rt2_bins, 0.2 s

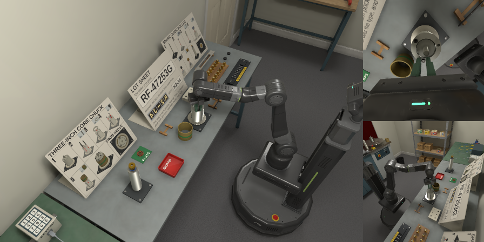R 559 181 129, 0 0 -100, -66 -75 0, 13. Base. Camera 86 1146 1293, 33 -55 -76, -86 -52 0

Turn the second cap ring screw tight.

0 128 128 128 128 128 219 225 128 128 128
